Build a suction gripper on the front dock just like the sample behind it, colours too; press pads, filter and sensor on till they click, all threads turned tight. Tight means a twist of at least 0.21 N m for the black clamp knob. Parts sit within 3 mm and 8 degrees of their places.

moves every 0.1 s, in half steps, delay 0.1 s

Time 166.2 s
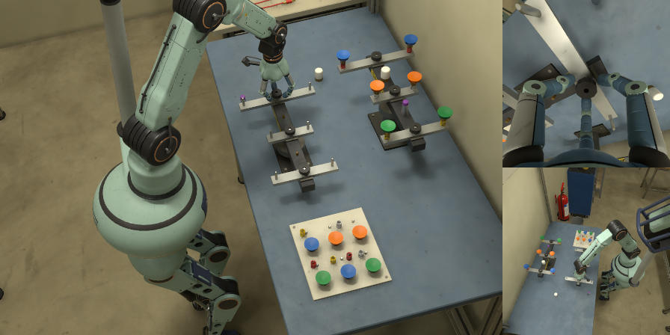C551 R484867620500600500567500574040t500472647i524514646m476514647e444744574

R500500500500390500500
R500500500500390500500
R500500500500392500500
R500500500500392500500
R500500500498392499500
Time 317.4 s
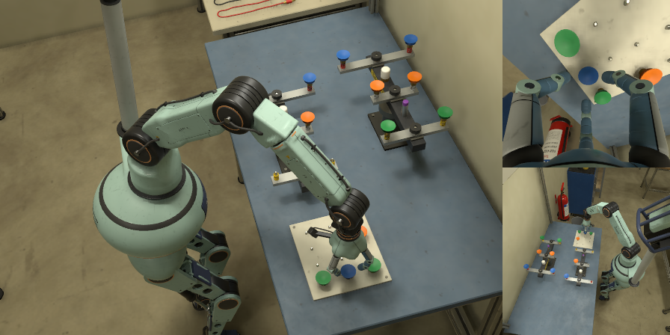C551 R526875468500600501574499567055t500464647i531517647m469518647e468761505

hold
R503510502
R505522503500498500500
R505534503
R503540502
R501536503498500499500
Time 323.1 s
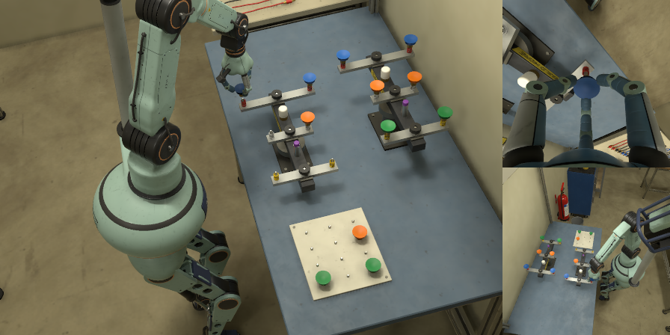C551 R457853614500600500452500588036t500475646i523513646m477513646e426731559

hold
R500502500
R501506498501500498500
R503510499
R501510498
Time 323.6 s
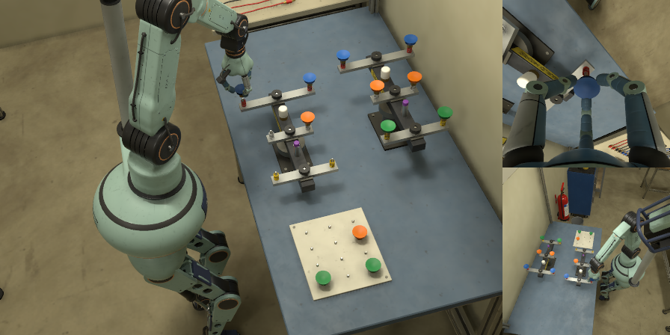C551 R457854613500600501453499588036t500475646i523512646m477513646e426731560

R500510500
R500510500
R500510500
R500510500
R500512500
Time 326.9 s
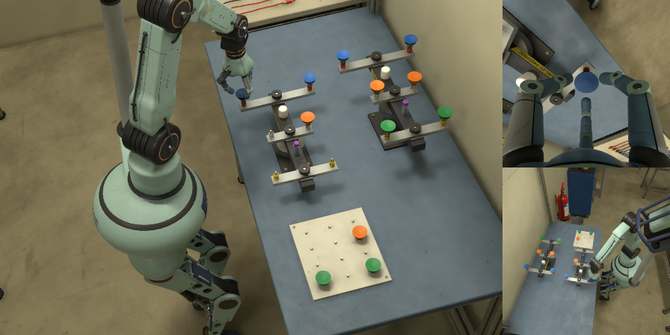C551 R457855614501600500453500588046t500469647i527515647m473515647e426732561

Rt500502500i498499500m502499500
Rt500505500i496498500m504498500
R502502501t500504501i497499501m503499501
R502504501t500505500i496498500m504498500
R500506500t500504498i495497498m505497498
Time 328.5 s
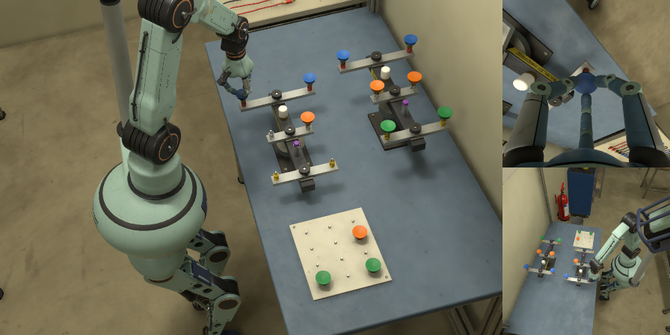C551 R457856614500600501453499588026t500480646i519511646m482511646e427732561

Rt500520490i474485484m525485484
R502498494500502500500t500519490i475486485m524486485
R507486481500508500500t500509495i485492492m514492492
R515476458500514500500t500493499i502501498m498501498
R527478425498522499500t500476505i512505500m484507502
R534490403497528501500i521511505
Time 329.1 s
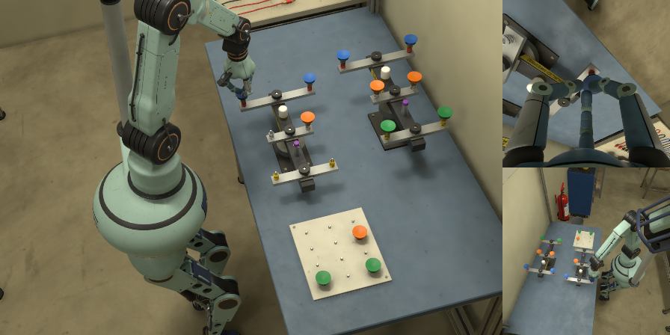C551 R459853608500600501459499591016t500482643i513508643m488508642e425731557

R539496387499534502500t500488502m486508503
R542498379500536500500
R542500375498538499500
R543500373496538500500
R545500374496538500500
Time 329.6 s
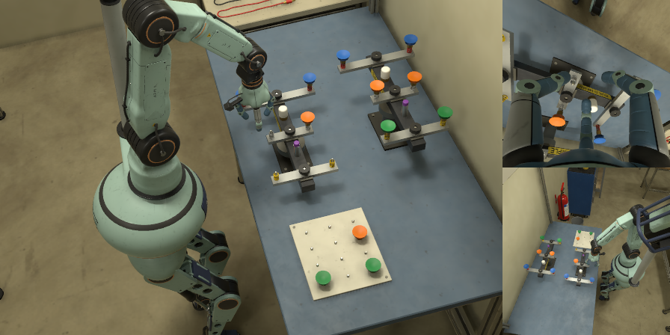C551 R470853577499600502491498600055t500464647i530517647m470518647e420728545

R543500373498538499500
R543500373498538499500
R543500373496536500500
R543500373496538500500
R544500372496538500500
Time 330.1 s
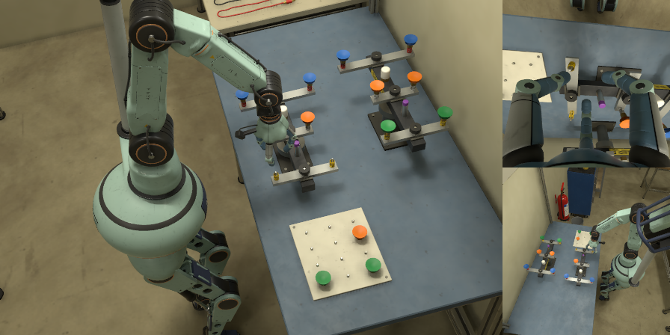C551 R482852543500600502525498597055t500464647i531517647m469518647e421728541

R543500373496538500500
R543502373497538501500
R542502375497536501500
R543504373497538501500
R543510373497538501500
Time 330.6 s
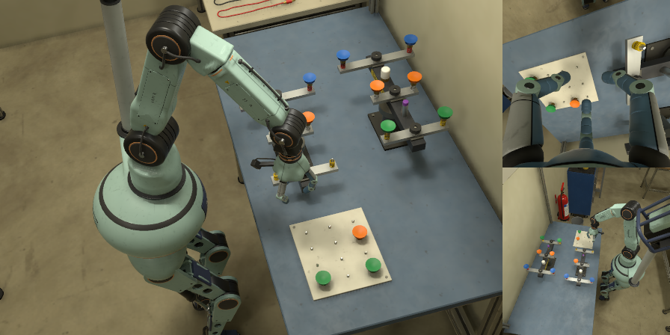C551 R494852509500600502557499582055t500464647i531517647m469518647e434731534

R543516373496538500500
R543522373496538500500
R542532379498538499500
R540550386498538499500
R535564401498536499500
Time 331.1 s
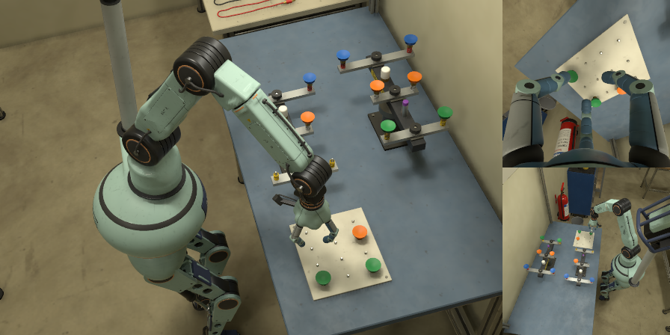C551 R505858476500600501582499557055t500464647i531517647m469518647e449741517

R522574436498530499500
R512572467498524499500
R505552489
R502530497498504499500
R500512500
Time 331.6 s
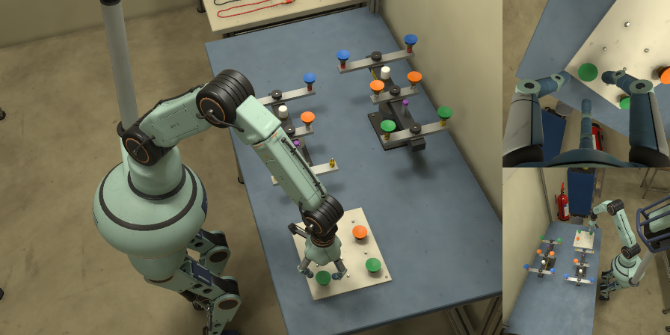C551 R510874464500600501592500539055t500464647i531517647m469518647e460754504

hold
R500500500498500499500
hold
hold
R501510503
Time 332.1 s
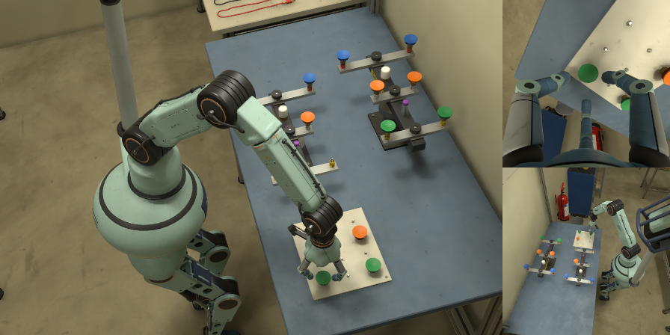C551 R510875464500600500592500538055t500464647i531517647m469518647e461755504

R500524504
R500536504498500499500
R500540504
R500536504
R500526500
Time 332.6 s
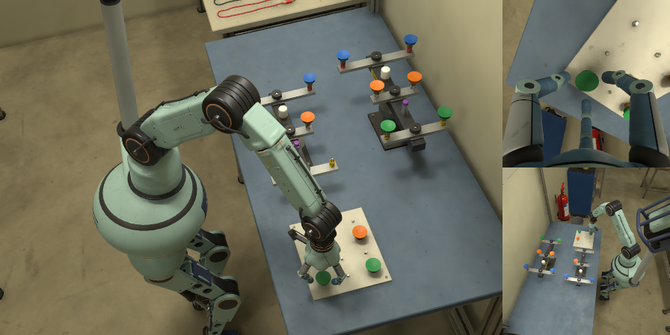C551 R510883465500600500592500538055t500464647i531517647m469518647e463758503

R500518500
R500510500
R500504500
R500502500
hold
hold
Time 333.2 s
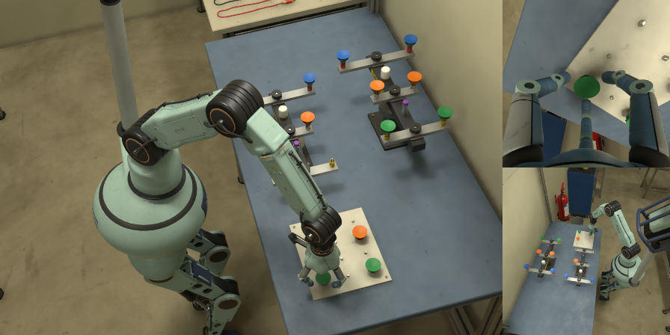C551 R510887465501600500592500538055t500464647i531517647m469518647e465760502

Rt500505500i495498500m505497500
hold
Rt500505500i495497500m505497500
Rt500505500i496497500m505497500
Rt500505500i496497500m505497500
Rt500505500i496497500m505497500
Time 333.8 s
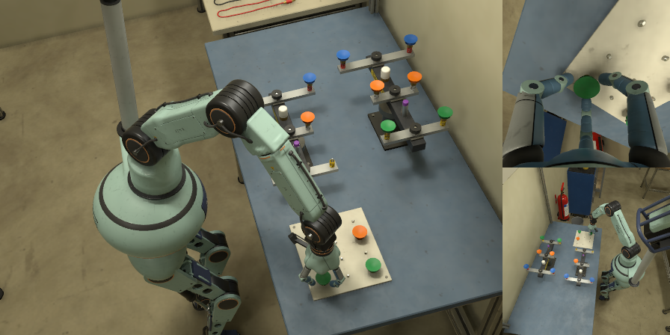C551 R510887465501600500592500538043t500470647i525515647m475515647e465760502

Rt500505500i499500500m501499500
Rt500503499i495498498m505497498
Rt500507497i489494496m511493495
Rt500511495i484490493m517490492
R500496500t500512495i484491493
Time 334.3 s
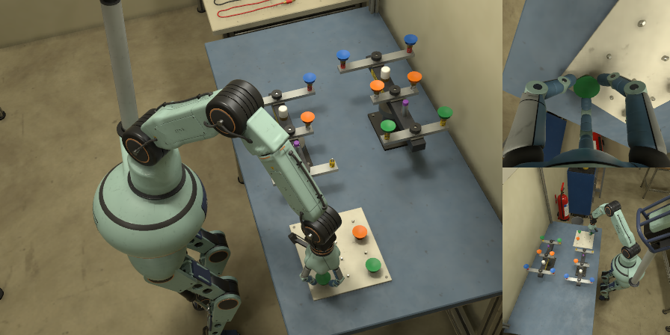C551 R510887465501600500592500538037t500474647i524514647m477513647e465760502

R500478500
R501456503500498500500
R502432511500490500500m516492493
R504416524499482502500
R508406548501478503500
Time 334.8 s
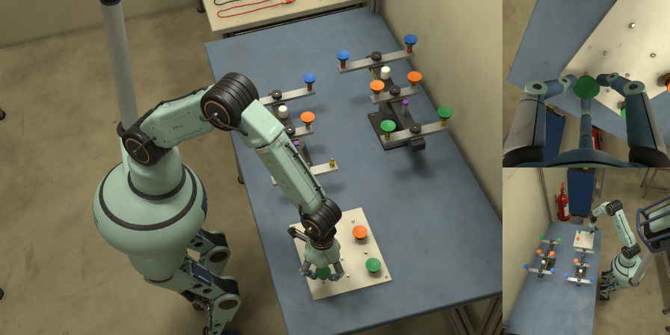C551 R510878466501600500591499541035t500475646i523513646m478513647e461755505

R512410570502478501500
R516424591502476501500
R519438605502476501500
R519454612502476501500
R519464614502476501500
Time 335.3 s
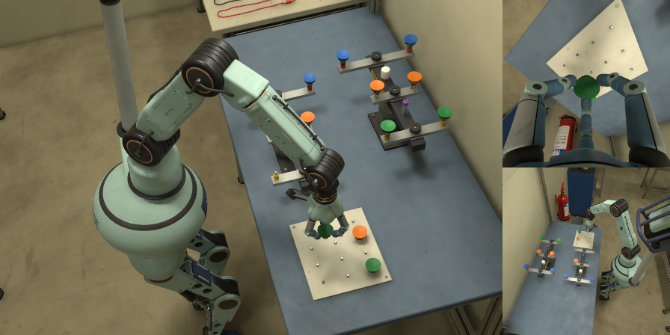C551 R513856486500600500580500560035t500475646i523513646m478513647e452742520

R521474620502476501500
R519480622502476501500
R519486622503476499500
R521490623503476499500
R521494620503476499500
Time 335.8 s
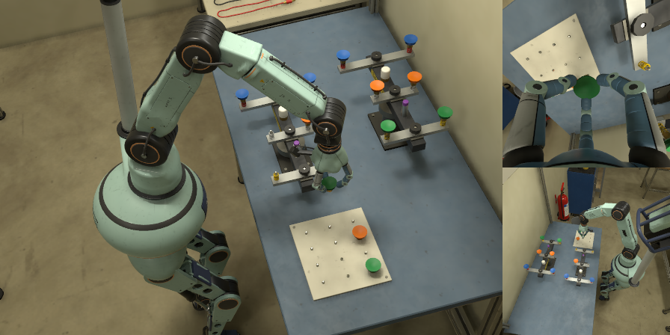C551 R518849518500600500565500576035t500475646i523513646m478513647e448738533

R518500616502476501500
R514512597502478501500
R511524571503484499500
R506526535503492499500
R502522511503496499500
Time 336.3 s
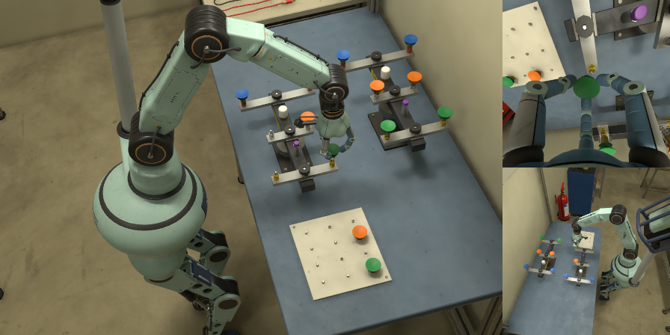C551 R522850545500600500548500588035t500475646i523513646m478513647e451740542

R500512500
hold
hold
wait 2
R500502500
R499506502
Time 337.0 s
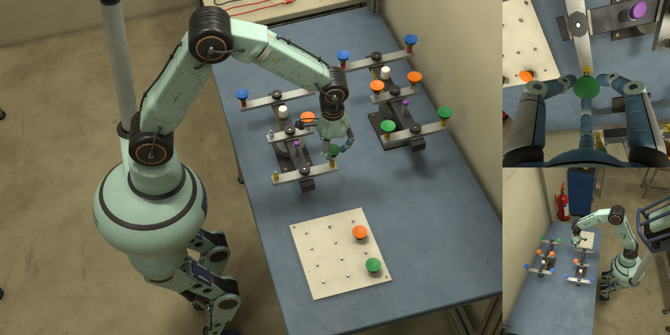C551 R522854547500600501546499589035t500475646i523513646m478513647e452741543

R499510502
R501510503
R502510501
R500510500
R498510499
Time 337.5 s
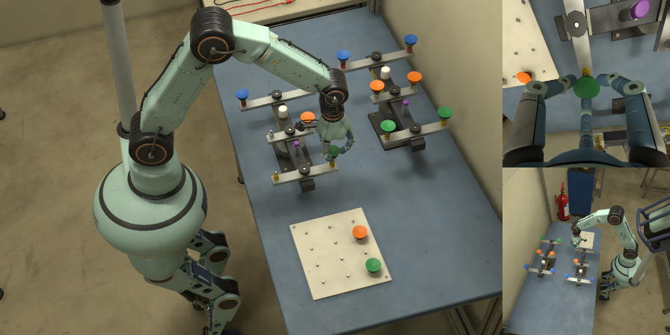C551 R522856547500600501546499589035t500475646i523513646m478513647e454741543

R500508500
R500508500
R500508500
R500508500
hold
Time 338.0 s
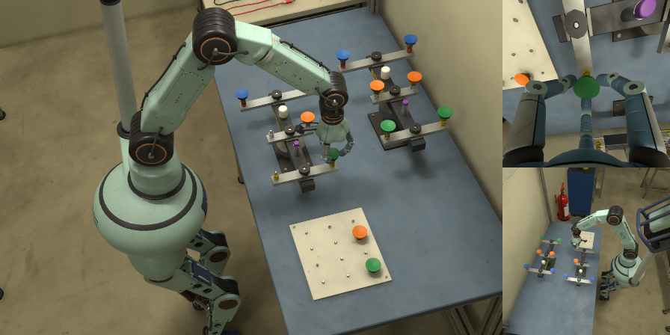C551 R522858547500600501546499589035t500475646i523513646m478513647e455742543

hold
Rt500508497i488494495m512494495
Rt500503499i496498499m504498499
Rt500499500i501500500m499500500
Rt500497500i503501500m497501500
Rt500496500i504502500m496502500
hold
Rt500497500
hold
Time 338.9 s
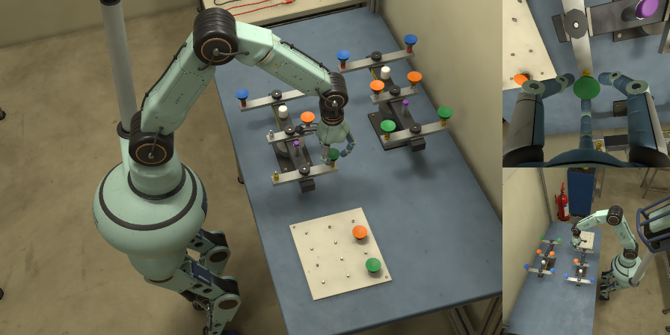C551 R522859547500600501546499589044t500471646i527515647m474515647e455742543

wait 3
R500498500
R500496500
R500484500
R500474500
R500480500
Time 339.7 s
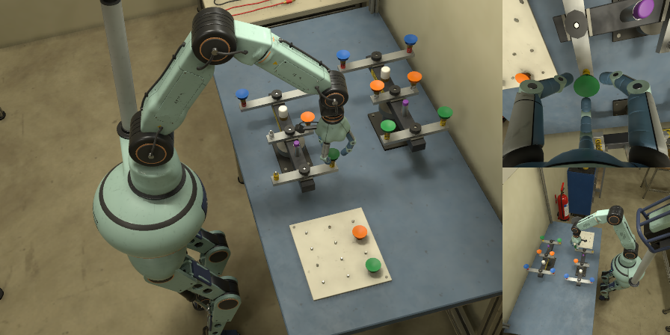C551 R522856547500600501546499589047t500469646i528515647m473515647e454742543

hold
R500500500
hold
Rt500505500i494497500m506497500
R500500500502500501500t500511500i489494500m510494500
Rt500504500i497499499m503499499
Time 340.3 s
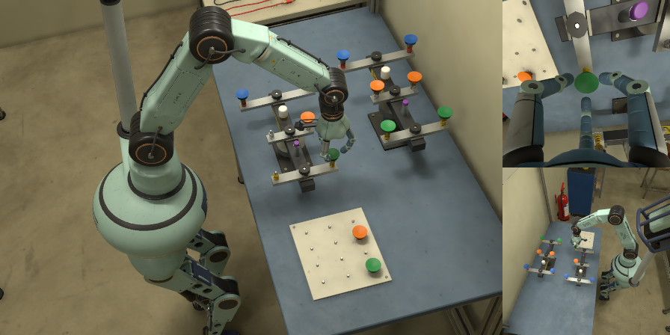C551 R522855547500600501546499589041t500472646i525514647m475514647e453741543

Rt500507498i490495496m510494496
Rt500504500i496498500m504498500
R500504500t500508497i489494496m511494496
R500508500t500515493i481489489m519489489
R500508500t500502500i497498499m503498499
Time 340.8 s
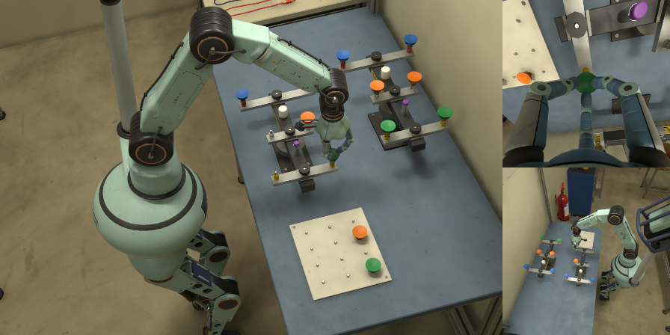C551 R522855547499600502546499589016t500483644i513508644m487508644e453741543

R499508502t500506498i493496497m507496497
R499508502t500494503i505504504m495504504
R500510500t500492504i509505505m491506505
R500512500t500490506
R500514500t500489506i509505504m491505504
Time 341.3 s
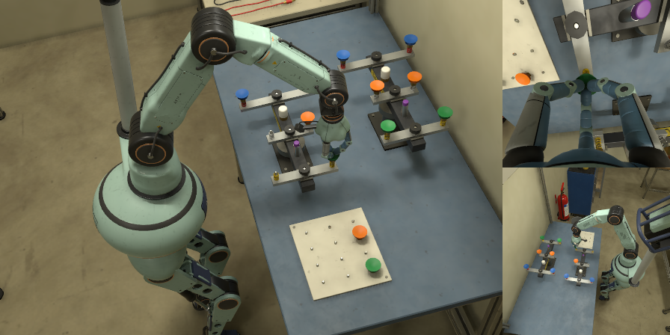C551 R522856547500600502546499589007t500488643i510505643m491505643e454742543

R500510500t500488506i509506505m490506505
R502502501i508506504
Rt500488505i508506504m491505504
Rt500489504i507505503m493504503
Rm494504503
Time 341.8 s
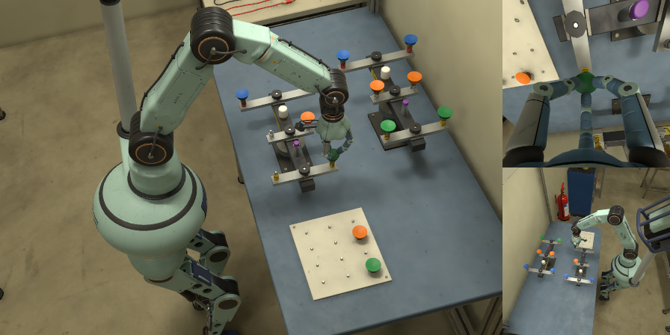C551 R522856547500600502546499589022t500482646i517510646m483510646e454742543

Rt500490503
hold
R499506494t500486502i510506502m489507502
R502490485500504500500t500489498i520511500m478512500
R509478468500508500500t500493498i522511500m476512500
R519480441500512500500t500497498i508504499m490505499
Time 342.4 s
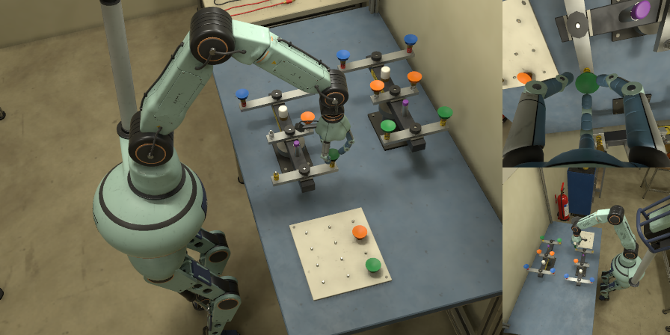C551 R522855546500600502547498588046t500467649i526516648m475515648e453741542

R525492416499514502500t500500499i498499499m502499499
R531504399499516502500i494497499m506496499
R533512388498518499500
R535522387498520499500m503498500
R531534392497518501500i499499500
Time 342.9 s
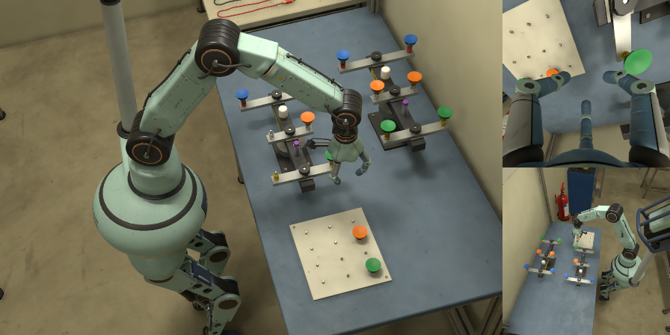C551 R530853523500600502559499581057t500465647i532519647m468518646e458745533

R530554401497518501500m501500500
R525570416498518499500
R516578446498516499500
R506572475498512499500
R502550494498506499500
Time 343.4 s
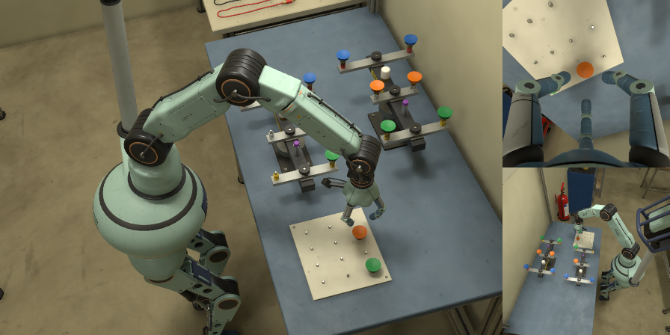C551 R537868499499600502572500570055t500465647i531518647m469518647e470757521

R500528500
hold
hold
hold
hold
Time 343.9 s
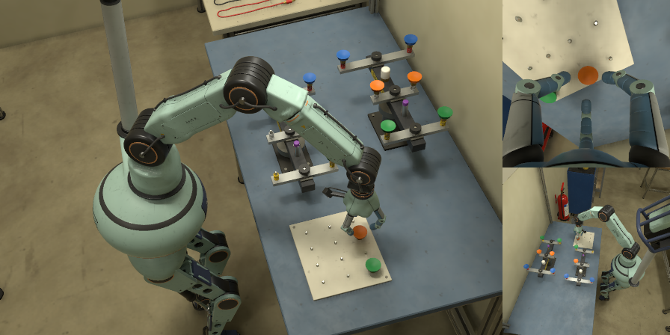C551 R537876498499600501574500568055t500465647i531518647m469518646e473761520

hold
R501512503
R501524503501502498500
R502534504
R502536504499500497500
R501534503
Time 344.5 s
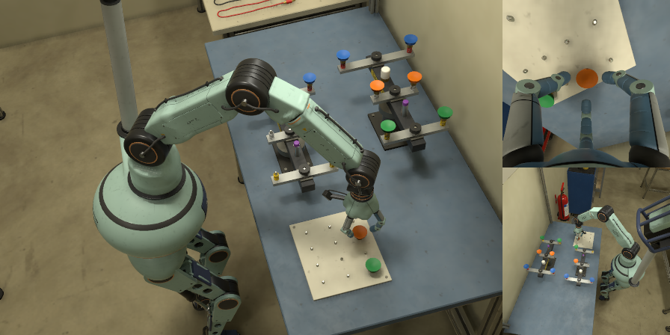C551 R537880499500600501574499567055t500465647i531518647m469518646e474763520

R500526500
R500518500
R500510500
hold
hold
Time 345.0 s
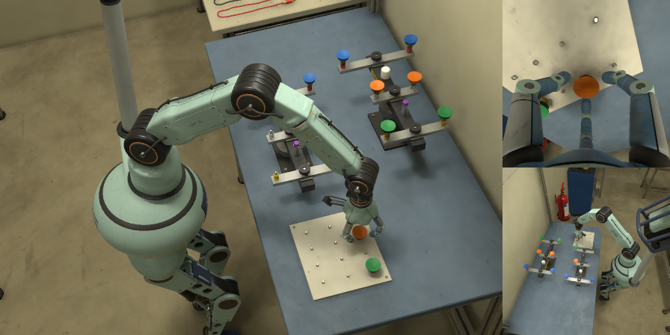C551 R537886499501600501574499567055t500465647i531518647m469518646e477766519

hold
Rt500505500i496497500m504498500
hold
Rt500505500i496497500m504498500
Rt500505500i496498500m504497500
Rt500505500i496498500m504497500
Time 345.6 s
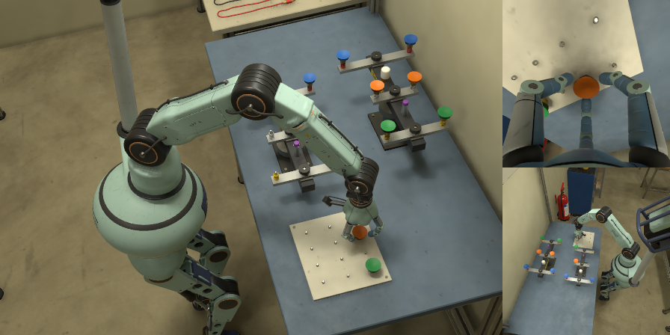C551 R537887499501600501574499567045t500470647i527515647m473516646e477766519

Rt500505500i496498500m504497500
Rt500505500i496498500m504498500
Rt500502499i497499499m503499499
Rt500506497i492495496m508495496
Rt500511496i486492494m514492494
R500490500i487492494
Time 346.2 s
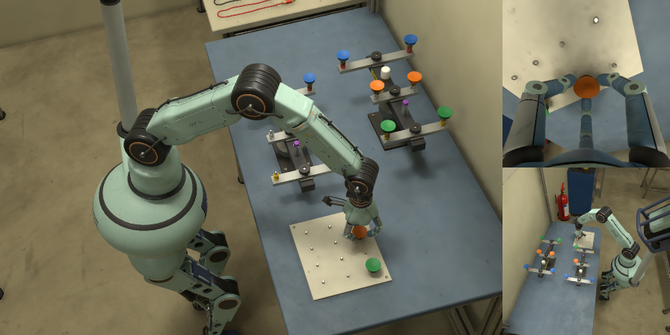C551 R537886499501600501574499567038t500474647i523514647m476514647e477766519

R500470500500498500500t500508497i490494496m510494496
R496444507500492500500
R489422514499486502500
R477410533499480502500
R461410553500476500500t500508497i489494496m511494496
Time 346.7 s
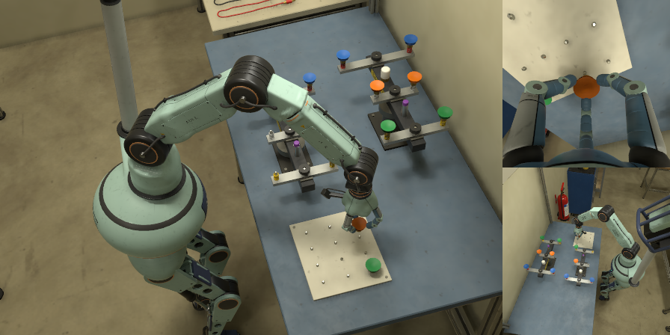C551 R536875501501600501570499571037t500475646i523513646m476513646e472759522

R447420571502474501500t500510496i488493495m513493495
R440434583501474503500t500511496i486492494m514492494
R434450588501474503500i485492494m515491494
R431460593501474503500
R429468597501474503500
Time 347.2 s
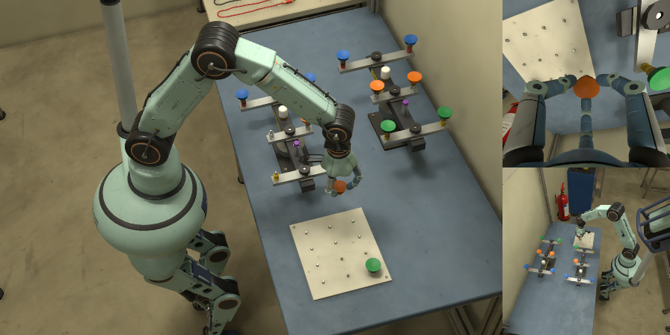C551 R522856520501600501551499586036t500475646i523513646m476513646e454742533

R429474597502474501500
R426480600502474501500
R426484600501474503500
R428488601501474503500
R428492601502474501500
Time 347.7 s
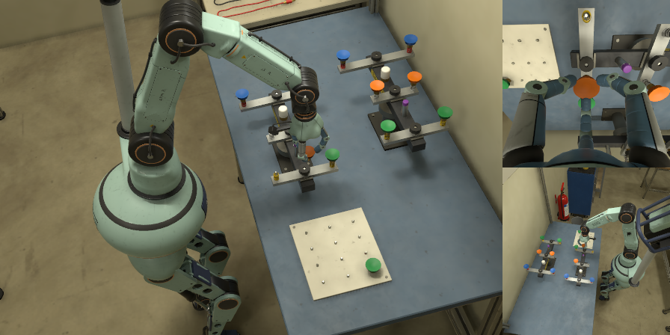C551 R502849546500600500529500596036t500475646i522513646m476513646e435732542

R425496602502474501500
R424498603502474501500
R434506588502478501500i486492494m516492493
R449518569503480502500
R469524544503486502500
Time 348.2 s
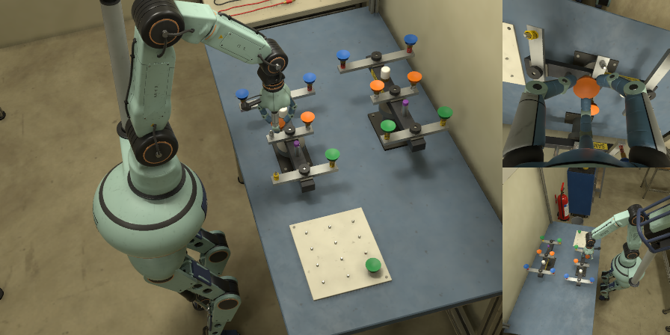C551 R482848572501600499506501600036t500475646i522513646m476513646e424729545

R487526520
R497518505502498501500t500509496i488493495m513494494
R500508500t500507497i491494496m511495496
hold
hold
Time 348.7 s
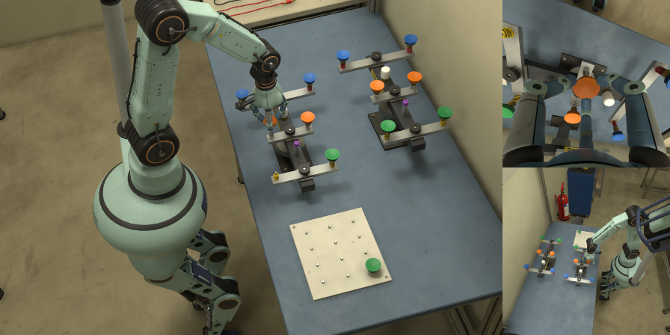C551 R478853578500600501499499600036t500475646i523513646m477513646e426729547

R500500500i490495496
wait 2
R500502500
R499506502
R499508502
R500510500
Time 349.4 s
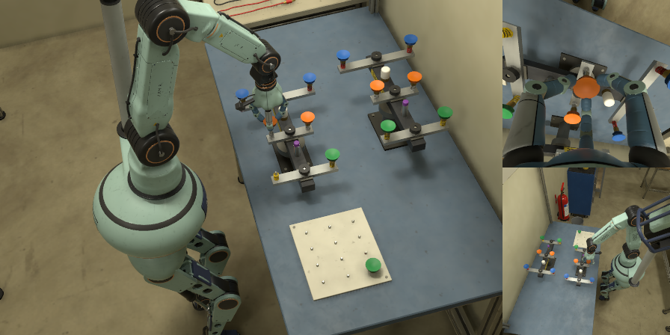C551 R478854578500600501499499600037t500475646i523513646m477514646e426729548

R500510500
R500510500
R500510500
R500510500
R500510500
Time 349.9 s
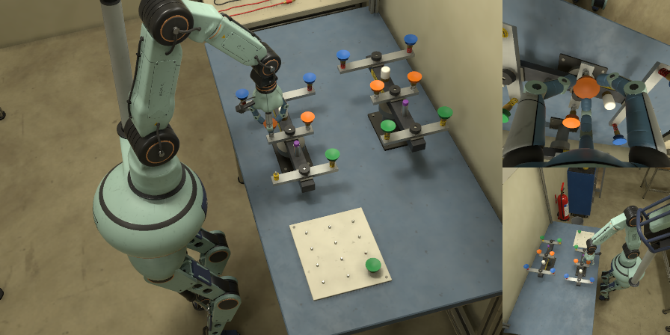C551 R478857578500600501499499600037t500475646i523513646m477514646e428730549

R500510500
R500508500
hold
Rt500508498i489495496m511494496
Rm510494496
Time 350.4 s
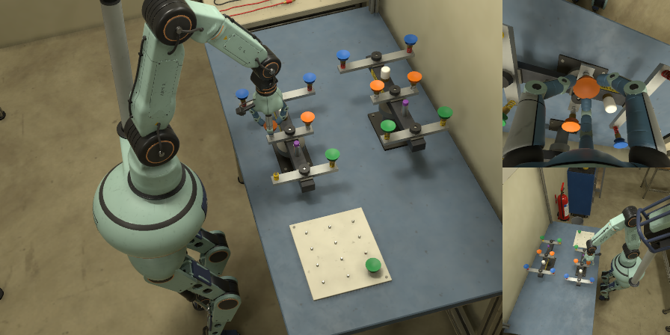C551 R478859578500600501499499600036t500475646i523513646m477514646e430731549

hold
Rt500504498i495498498m505497498
Rt500500499i500499500m501500500
Rt500498500i502501500m498501500
Rt500497500i503502500m497502500
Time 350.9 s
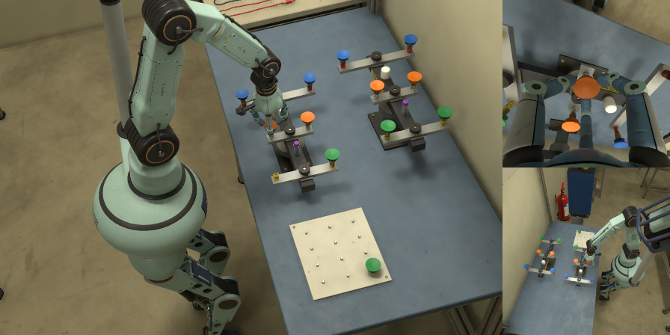C551 R478859578500600501499499600038t500473646i524513646m476514646e430731549

hold
Rt500498500m499501500
Rt500498500
Rt500498500i501501500
Rm499500500
hold
R498492499499500497500
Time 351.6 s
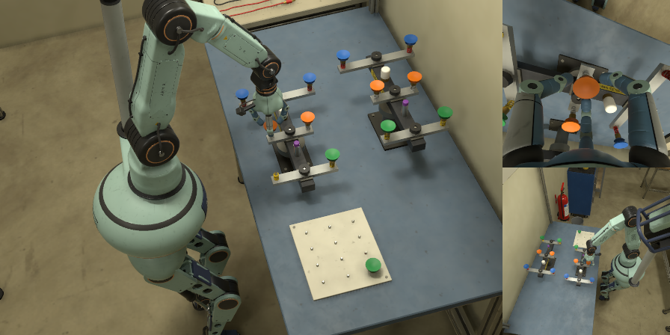C551 R478859578500600501499499600046t500469646i527516646m473515646e430731549

R498478499
R497476501
hold
hold
R502500501
